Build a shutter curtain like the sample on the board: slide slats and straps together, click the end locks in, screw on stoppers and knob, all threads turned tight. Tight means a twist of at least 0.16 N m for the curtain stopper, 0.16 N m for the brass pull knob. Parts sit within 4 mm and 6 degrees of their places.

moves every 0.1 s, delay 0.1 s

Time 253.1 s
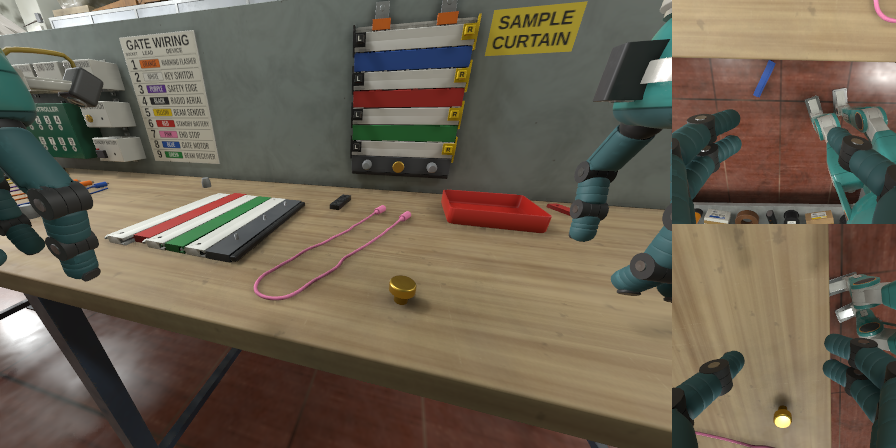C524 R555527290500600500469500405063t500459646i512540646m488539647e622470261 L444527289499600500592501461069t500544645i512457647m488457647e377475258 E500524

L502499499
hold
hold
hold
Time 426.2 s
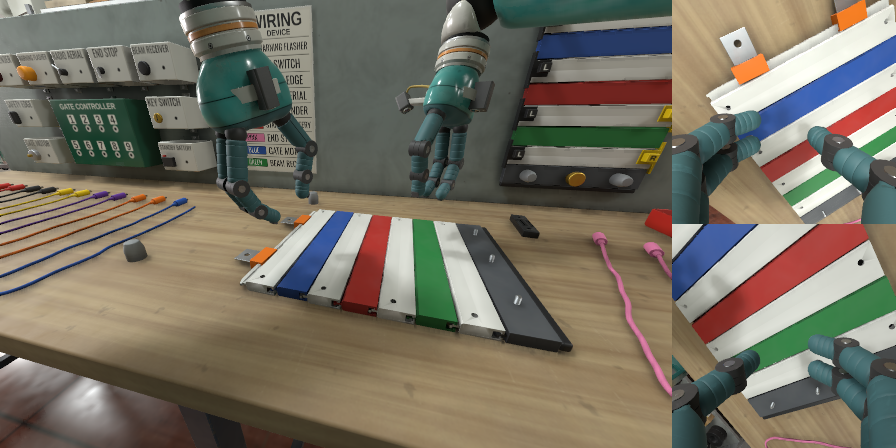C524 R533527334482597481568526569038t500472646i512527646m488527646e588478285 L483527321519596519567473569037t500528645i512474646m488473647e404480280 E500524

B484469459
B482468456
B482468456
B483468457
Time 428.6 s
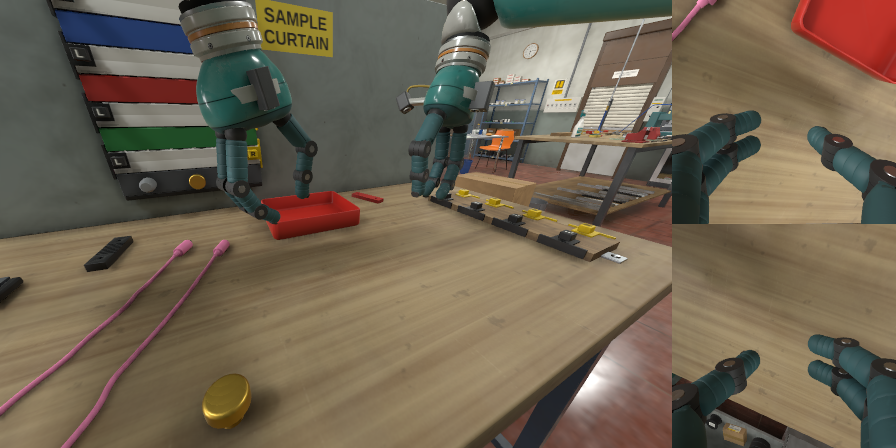C524 R533527334482597481568526569038t500472646i512527646m488527646e588478285 L482527321518596519567474569037t500528645i512474646m488473647e404480280 E500524

B538463442
B536466446
B533468450
B530472455
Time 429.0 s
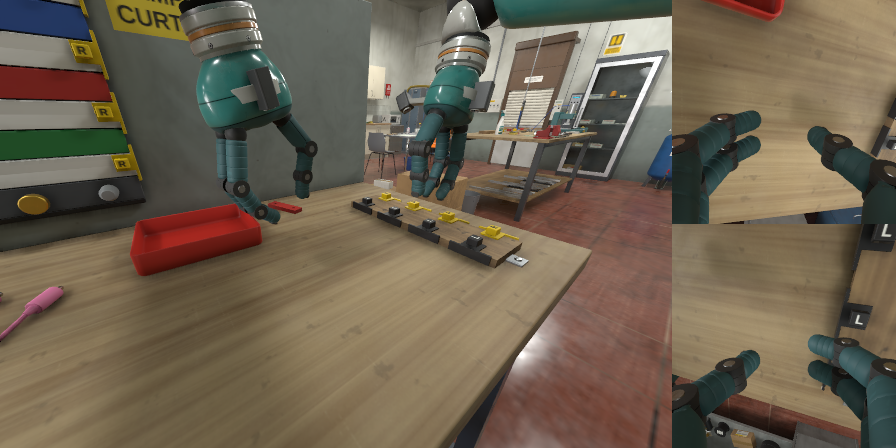C524 R533527334482596481568526569038t500472646i512527646m488527646e588478285 L482527321518597519567474569037t500528645i512474646m488473647e404480280 E500524

B526475460
B522480467
B518484474
B513489481
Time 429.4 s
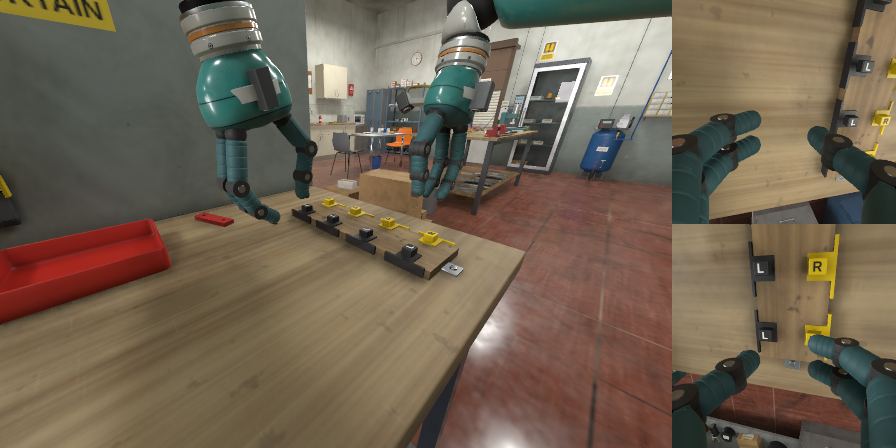C524 R533527334481596481568526569038t500472646i512527646m488527646e586478285 L482527321518597519567474569037t500528645i512474646m488473647e403480279 E500524

B507493489
hold
hold
hold
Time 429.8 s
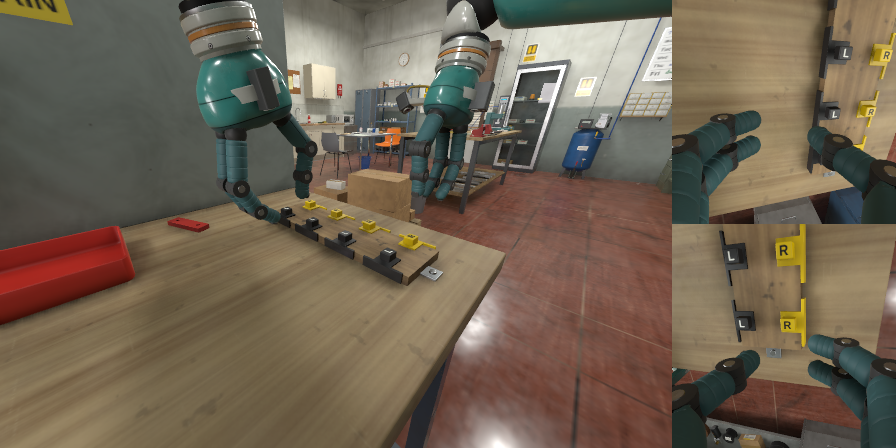C524 R533527334482597481568526569038t500472646i512527646m488527646e588478286 L482527321518596519567474569037t500528645i512474646m488473647e404480281 E500524

hold
hold
hold
hold
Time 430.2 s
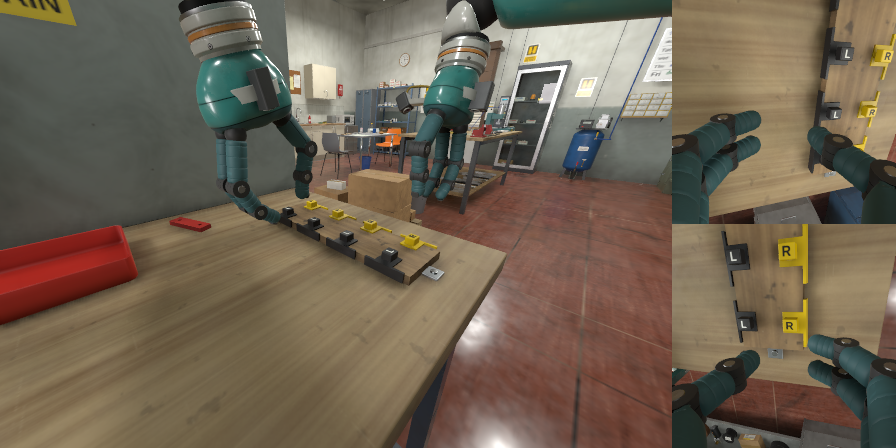C524 R533527334482597481568526569038t500472646i512527646m488527646e588478286 L482527321518596519567474569037t500528645i512474646m488473647e404480280 E500524

R498508500
R497517501
R497519501
R498515500
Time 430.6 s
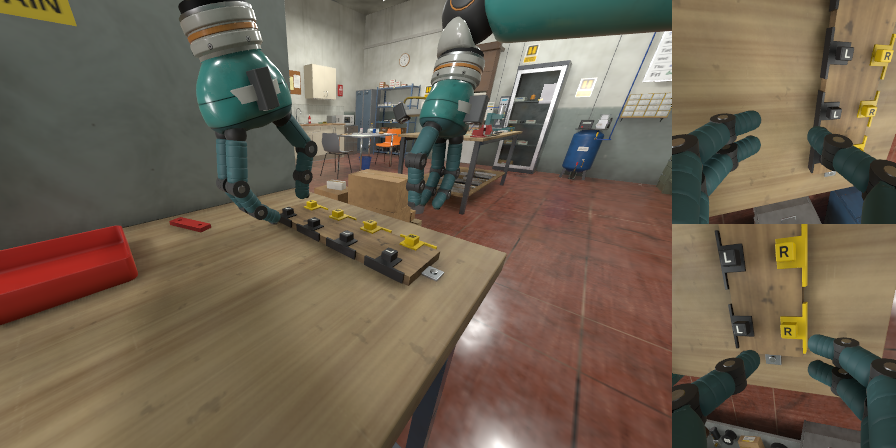C524 R532532334482597481568526569038t500472646i512527646m488527646e587481286 L482527321518596519567474569037t500528645i512474646m488473647e404480280 E500524

R499508500
hold
hold
hold
R499508499499499501500
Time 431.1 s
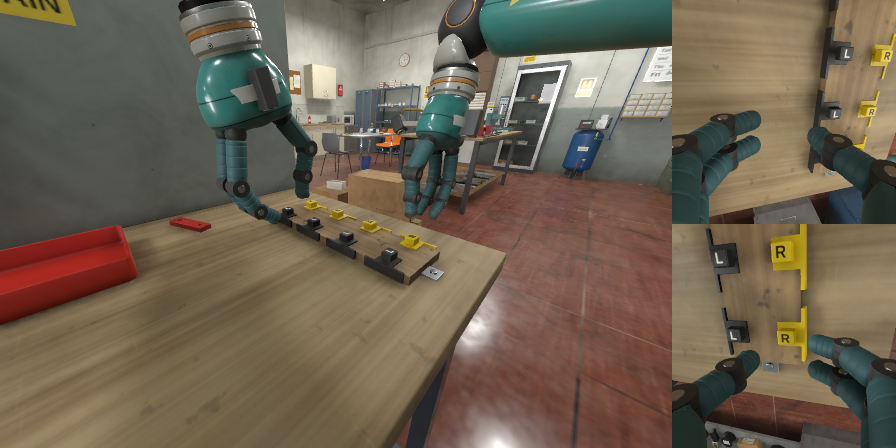C524 R532534334482597481568526569038t500472646i512527646m488527646e587482286 L482527321518596519567474569037t500528645i512474646m488473647e404480280 E500524

R497516499
R497518499
R498515499
R499514499
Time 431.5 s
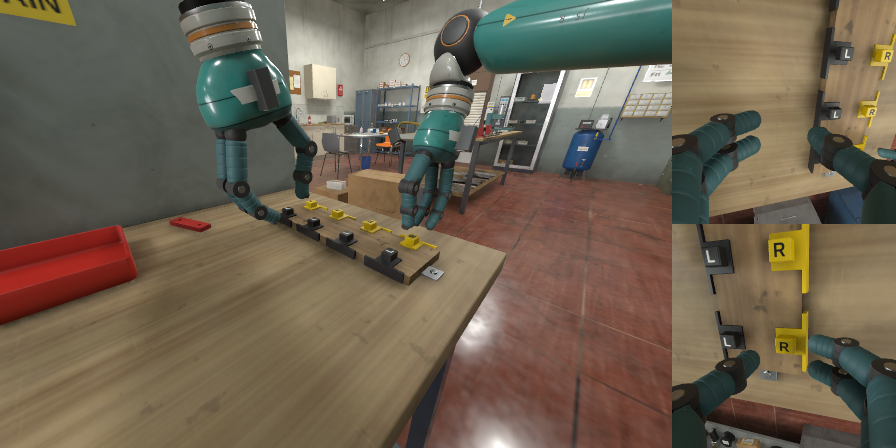C524 R531541333481596480567527569038t500472646i512527646m488527646e586485285 L482527321518596519567474569037t500528645i512474646m488473647e404480280 E500524

R500514500
R500513500
R500511500
R500506500500499500500
